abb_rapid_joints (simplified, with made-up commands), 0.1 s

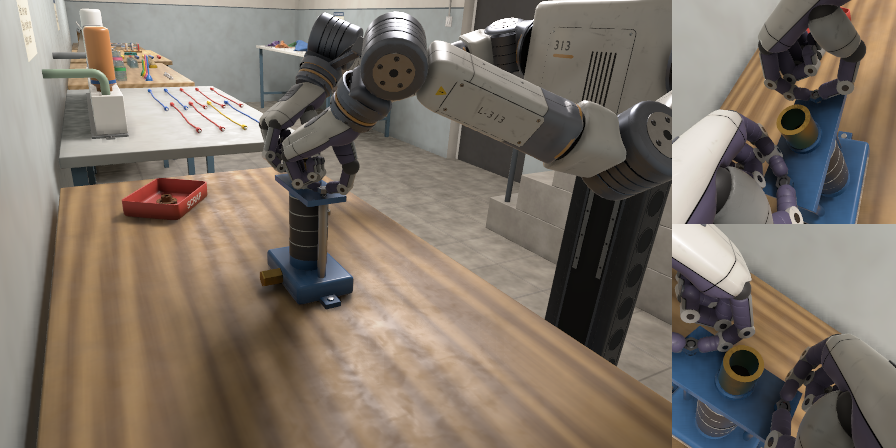R joints 68 28 -55 88 48 -80 51, 669 -101 917, 0 21 -98, 100 0 0, 2, tips 18 34 106, 19 58 108, 6 45 65, -10 42 58, -22 41 52. L joints 71 6 -40 53 68 -82 -20, 682 -2 915, -17 -11 -98, -57 82 0, 2, tips 18 -34 106, 19 -58 108, 6 -44 64, -10 -42 57, -22 -41 52. Torso joints 592. Base. Camera 1021 542 1136, -51 -77 -38, -84 55 3
T_ROB_R: MoveAbsJ [68.2,28.3,-54.8,88.4,47.9,-79.8,51.4], v10, fine, tool0;
T_ROB_R: g_MoveTo 2.4;
T_ROB_R: Set_thumb [17.9,33.8,105.8];
T_ROB_R: Set_index [19.0,57.7,107.7];
T_ROB_R: Set_middle [6.4,44.7,64.9];
T_ROB_R: Set_ring [-10.3,42.3,57.8];
T_ROB_R: Set_little [-21.7,41.1,52.4];
T_ROB_L: MoveAbsJ [71.3,5.9,-39.6,52.7,67.7,-82.3,-19.9], v10, fine, tool0;
T_ROB_L: g_MoveTo 2.2;
T_ROB_L: Set_thumb [17.8,-33.9,105.9];
T_ROB_L: Set_index [18.8,-57.7,107.9];
T_ROB_L: Set_middle [6.2,-44.4,63.5];
T_ROB_L: Set_ring [-9.9,-42.4,56.8];
T_ROB_L: Set_little [-21.6,-41.3,51.8];
Set_torso [592.1];
Set_base [0.0,0.0,0.0];

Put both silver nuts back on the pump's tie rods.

T_ROB_R: MoveAbsJ [68.2,28.2,-54.9,88.2,47.8,-79.7,51.4], v10, fine, tool0;
T_ROB_R: g_MoveTo 2.8;
T_ROB_R: Set_thumb [18.2,32.8,106.0];
T_ROB_R: Set_index [19.0,58.2,107.7];
T_ROB_R: Set_middle [6.4,45.0,64.2];
T_ROB_R: Set_ring [-10.1,42.2,57.9];
T_ROB_R: Set_little [-21.4,41.1,52.3];
T_ROB_L: MoveAbsJ [71.2,5.8,-39.6,52.5,67.7,-82.2,-20.0], v20, fine, tool0;
T_ROB_L: g_MoveTo 2.4;
T_ROB_L: Set_thumb [17.3,-32.9,105.9];
T_ROB_L: Set_index [18.8,-58.3,108.0];
T_ROB_L: Set_middle [6.2,-44.4,64.2];
T_ROB_L: Set_ring [-9.9,-42.4,56.9];
T_ROB_L: Set_little [-21.2,-41.1,52.3];
Set_base [0.0,0.1,0.0];
